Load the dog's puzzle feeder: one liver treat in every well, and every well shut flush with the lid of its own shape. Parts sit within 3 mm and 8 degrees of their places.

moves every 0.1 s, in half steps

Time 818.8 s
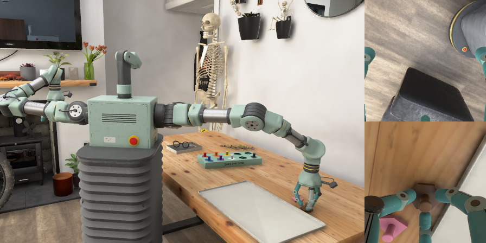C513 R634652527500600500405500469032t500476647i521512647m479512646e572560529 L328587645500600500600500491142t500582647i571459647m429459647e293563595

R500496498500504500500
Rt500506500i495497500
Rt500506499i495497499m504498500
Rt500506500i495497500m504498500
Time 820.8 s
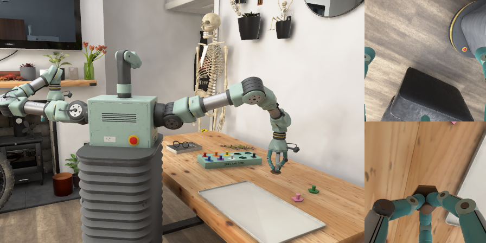C513 R618634582500600499402500478007t500491645i510505645m488508646e573536546 L328587645500600500600500491142t500582647i571459647m429459647e293563595

R459498629502508500500i466483471m533480471
R459498629502506500500
R459498629500506502500
R460498631500506502500
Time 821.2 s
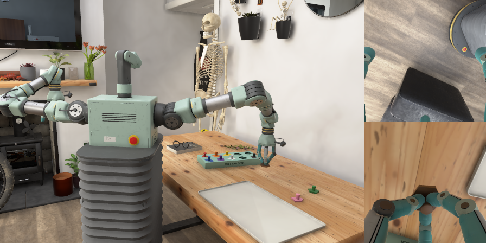C513 R610634609500600499402500483007t500491645i510505646m487507646e577541557 L328587645500600500600500491142t500582647i571459647m429459647e293563595

R461498628502506500500
R465498616502506500500e523590551
R469496601e522618543
R473496588502504500500
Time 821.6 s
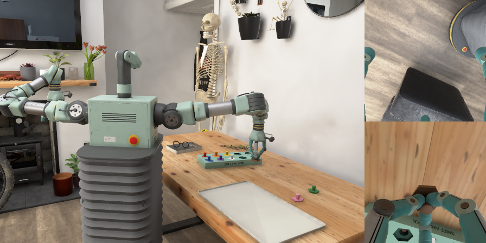C513 R604634630500600499401500486007t500491645i510505645m487507646e581556566 L328587645500600500600500491142t500582647i571459647m429459647e293563595

R476496581502504500500e505664552
R477500577500506500500e494646570
R474498584500506500500t500525482i466485471
R470500595500504498500
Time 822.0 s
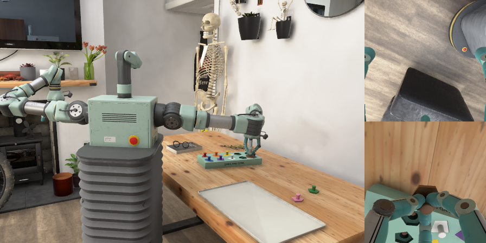C513 R600634645499600500401499489007t500491645i510505645m487507646e581581577 L328587645500600500600500491142t500582647i571459647m429459647e293563595

R465502603500504498500e476540608
R469504593e476520596
R479504569e482502570
R488502535e490498536
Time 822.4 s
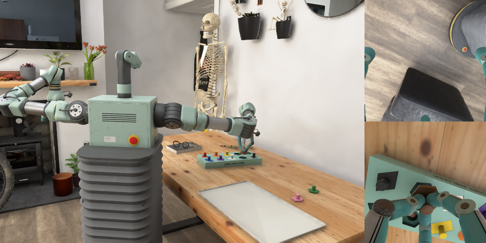C513 R595635661500600499400499491007t500491645i510506645m487507646e578586594 L328587645500600500600500491142t500582647i571459647m429459647e293563595

R496502513
R498498500
R500498498502500500500
Rt500524484m534481470
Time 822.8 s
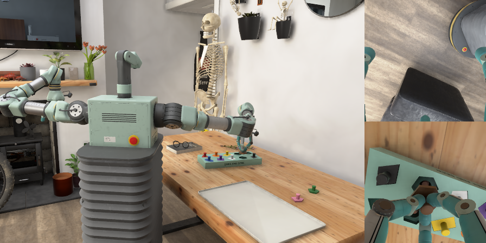C513 R594636663500600500400500491007t500491645i510506645m487507646e577585596 L328587645500600500600500491142t500582647i571459647m429459647e293563595

hold
R500498498
R501510496
R503524495
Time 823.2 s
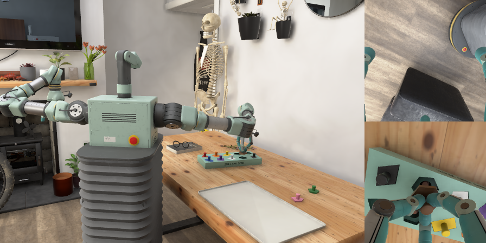C513 R595637663500600500400500491007t500491645i510506645m487507646e577586595 L328587645500600500600500491142t500582647i571459647m429459647e293563595

R503536495
R501536496
R500530498
R500522498i466485471m535481469
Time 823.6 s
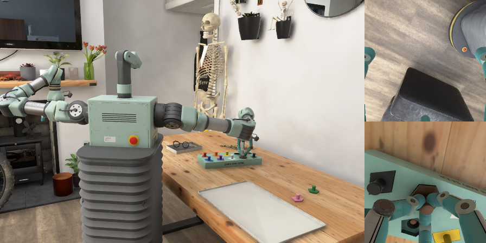C513 R595643663500600500400500491007t500491645i510506645m487507646e577589595 L328587645500600500600500491142t500582647i571459647m429459647e293563595

R500512498
hold
hold
R498500498t500521487i470486477m531483475
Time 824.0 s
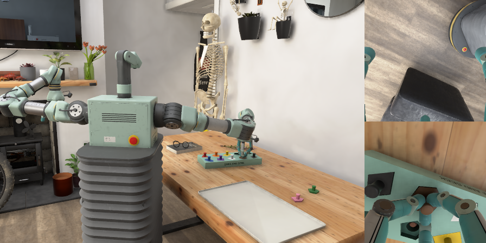C513 R595644663500600500400500491007t500491645i510506645m487508646e577589595 L328587645500600500600500491142t500582647i571459647m429459647e293563595

Rt500509495i486494492m515492492
Rt500499500i500501500m500500501
Rt500499500i501501500m499501500
Rt500498500i502502500m498502500
Rt500497499i503502499m497502499
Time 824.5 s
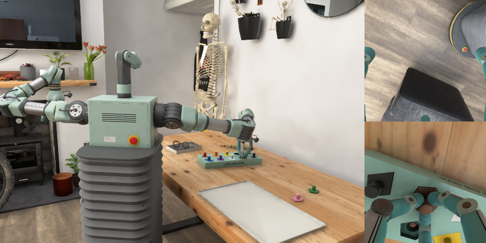C513 R595644663500600500400500491012t500488646i512506646m485508647e577589595 L328587645500600500600500491142t500582647i571459647m429459647e293563595

Rt500489500i508506500m492505500
R500494498t500487500i508505500m493504500
R500482498t500491501i506504501m497502500
R501466496t500497501
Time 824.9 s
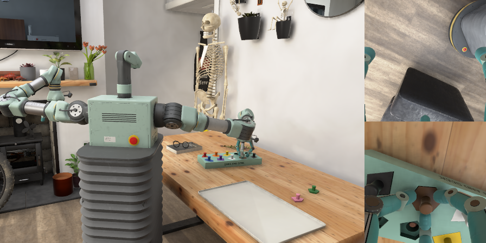C513 R595644663500600500400500491030t500477646i519511646m479512646e577589595 L328587645500600500600500491142t500582647i571459647m429459647e293563595

R505444483
R510432464500496500500
R522442429500494500500
R533466399500492500500
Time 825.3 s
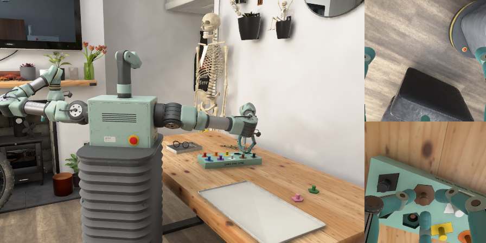C513 R597634658500600500401500489031t500476647i520512646m479512646e579583590 L328587645500600500600500491142t500582647i571459647m429459647e293563595

R542486377500492500500
R543492373500492500500
R541494373500492500500
R539494375500492500500
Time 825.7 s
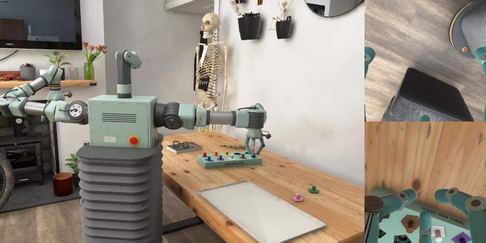C513 R604633636501600500401501484031t500476647i520512646m479512646e582568569 L328587645500600500600500491142t500582647i571459647m429459647e293563595

R539496373500492502500
R539496373500492502500
R541496373500492502500
R541496373500492500500e479450437
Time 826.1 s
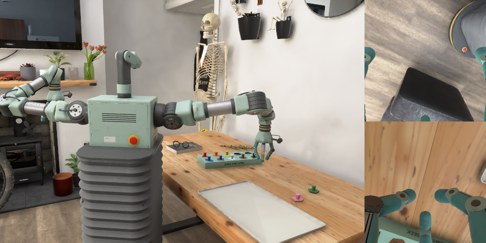C513 R611633614500600500402500479031t500476647i520512646m479512646e579549556 L328587645500600500600500491142t500582647i571459647m429459647e293563595

R543496373500490500500
R543498373500490500500
R543498373500492500500
R541498373500492500500
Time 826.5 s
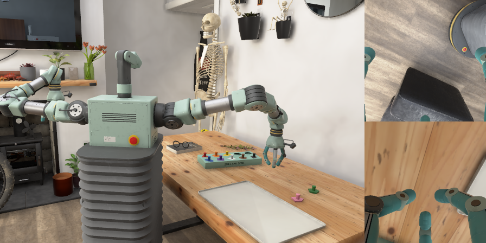C513 R618633594500600500403500474031t500476647i520512646m479512646e575543545 L328587645500600500600500491142t500582647i571459647m429459647e293563595

R541498373500492500500
R541500373500490500500e484502454
R541504373498492500500e487512458
R539510375498492500500
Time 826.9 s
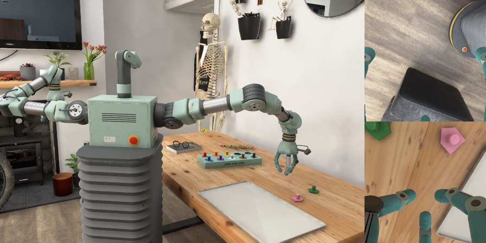C513 R626633569500600501405500468031t500476647i520512646m479512646e572543537 L328587645500600500600500491142t500582647i571459647m429459647e293563595

R538524382498492498500
R533536397500492498500
R524540429
R513536459500498500500
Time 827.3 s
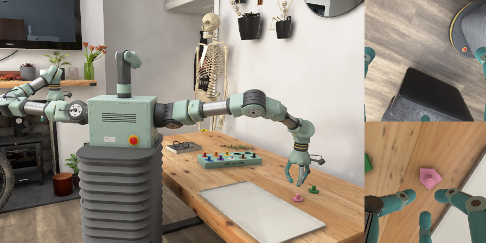C513 R632639551500600500407500464031t500476647i520512646m479512646e572548533 L328587645500600500600500491142t500582647i571459647m429459647e293563595

R505522485
R501510494
R498500498
hold
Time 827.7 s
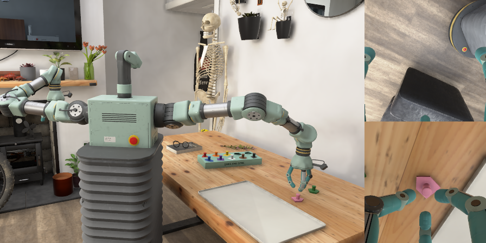C513 R633642549500600500407500464031t500476647i520512646m479512646e572551533 L328587645500600500600500491142t500582647i571459647m429459647e293563595

hold
hold
hold
R500508498
R497520496
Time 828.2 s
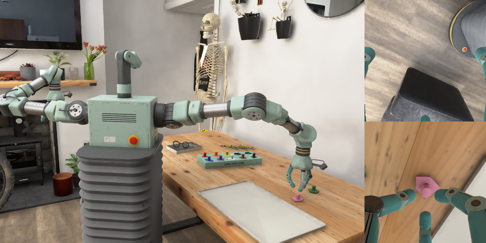C513 R633642549500600500407500464031t500476647i520512646m479512646e572551533 L328587645500600500600500491142t500582647i571459647m429459647e293563595

R497538496
R498548498
R500544498
R500532498
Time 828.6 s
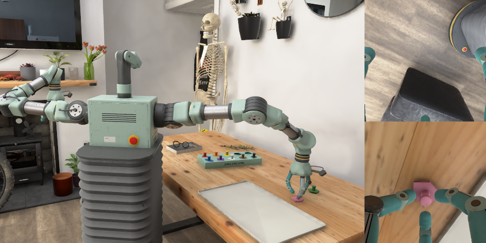C513 R632650549500600500407500464031t500476647i520512646m479512646e574555534 L328587645500600500600500491142t500582647i571459647m429459647e293563595

R500516498
hold
hold
hold
hold
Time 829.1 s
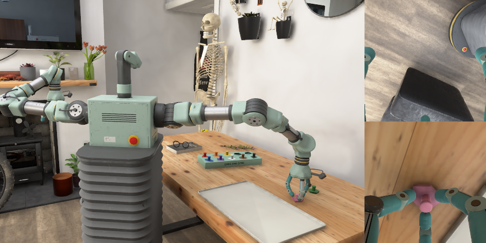C513 R633652549500600500407500464031t500476647i520512646m479512646e574557535 L328587645500600500600500491142t500582647i571459647m429459647e293563595

R498498498500502500500t500504500i497498500m503498500
R498498498500504500500t500505500
Rt500505500i496498500m503498500
Rt500505500i496498500m503498500
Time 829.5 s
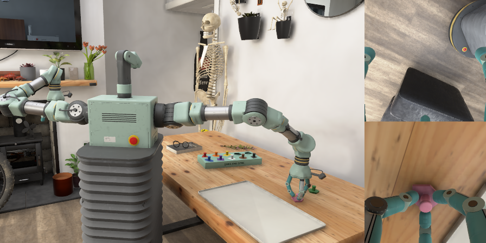C513 R632652549500600500406500466024t500481647i518510646m482511646e574557535 L328587645500600500600500491142t500582647i571459647m429459647e293563595

Rt500505500i496498500m503498500
R500496498t500505500i496498500m503498500
R500486498500498500500t500505500i496497500m504498500
R500474498500496500500t500505500i496497500
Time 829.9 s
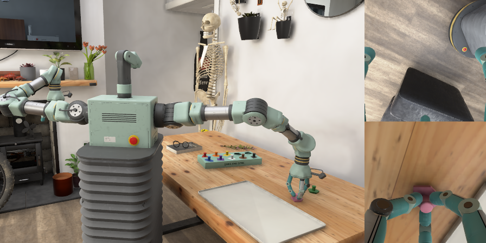C513 R633652549500600500406500466014t500487647i513508647m485508646e574556535 L328587645500600500600500491142t500582647i571459647m429459647e293563595

R498448498t500505500i496497500m504498500
R498426498t500505497i493496496m506496497e485460484
R500404498500502500500t500516490i479488485m520488486e479450481
R498394498t500525482i468482473m531482474
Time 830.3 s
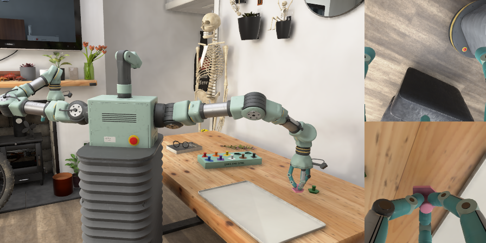C513 R633641549500600500407500464009t500489646i511507646m487507646e572550533 L328587645500600500600500491142t500582647i571459647m429459647e293563595

R498396498500504500500t500527480i467481470m533481471
R498404498t500526481
R500428498t500525482i468481471
R500450498t500525483
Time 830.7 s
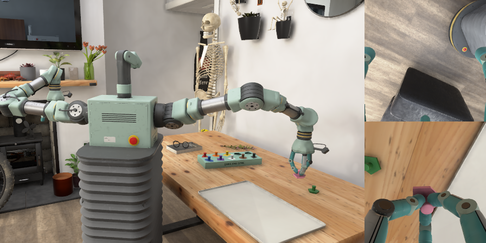C513 R632623548500600499406500466008t500491645i510506645m488507645e569541532 L328587645500600500600500491142t500582647i571459647m429459647e293563595

R500474498
hold
hold
hold
B498498504
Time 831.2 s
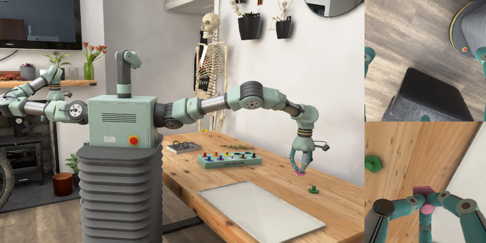C513 R633621548500600500406500466007t500491645i511506645m488507645e568539532 L328587645500600500600500491142t500582647i571459647m429459647e293563595

B492493517
B485486535
B478479551
Ri467482471 B472474562
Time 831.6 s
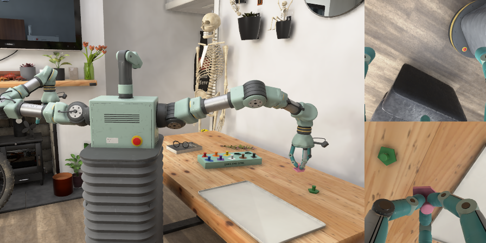C513 R637621560500600499409500458007t500491645i511506645m488507645e575539538 L326588630500600499600500500142t500582647i571459647m429459647e295563577

B470472568
B471472567
B474475560
B479481547
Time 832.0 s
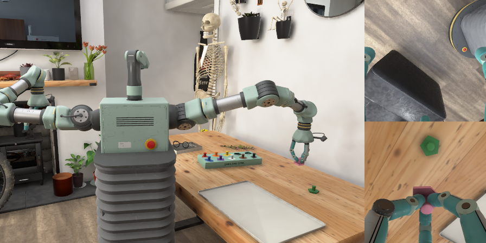C513 R646622584500600500419500442008t500491645i510507645m488507645e589539552 L328587594500600500598500518142t500582647i571459647m429459647e306563538

B487488530
B495495512
hold
hold
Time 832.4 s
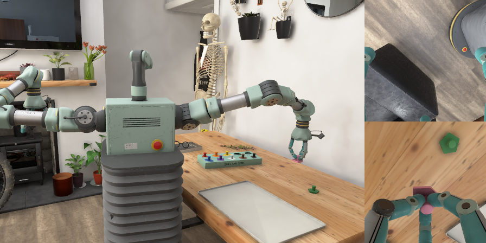C513 R648621592500600500422500438008t500491645i510507645m488507645e592539556 L329587585500600500597500524142t500582647i571459647m429459647e311563528

hold
hold
hold
hold
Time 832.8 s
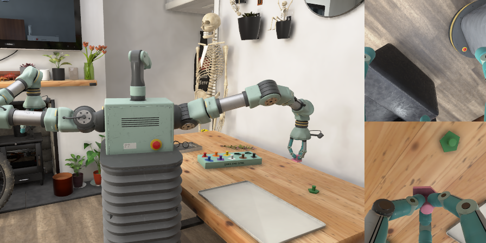C513 R647621593500600500422500438008t500491645i510507645m488507645e592539556 L328587586500600500597500524142t500582647i571459647m429459647e311563528

hold
hold
R492496512
R486498527502504500500
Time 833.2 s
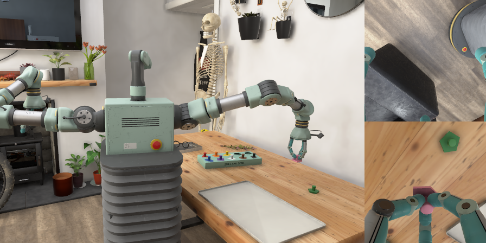C513 R647621593500600500422500438008t500491645i510507645m488507645e592539556 L328587586500600500597500524142t500582647i571459647m429459647e311563528

R475500553502522500500
R466502575500544500500
R460502588500564500500t500524484i467482471m533482471
R459502590500578500500
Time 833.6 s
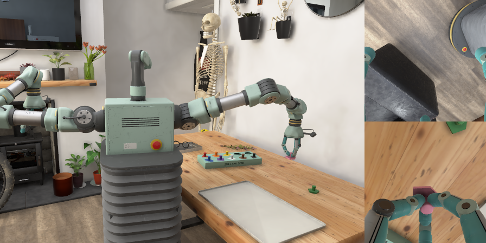C513 R643622603500600500413500451008t500491645i510507645m488507645e592538562 L328587586500600500597500524142t500582647i571459647m429459647e311563528

R458502586500586500500
R458504586502588500500e502506548
R460504584502588500500
R460504586502588500500
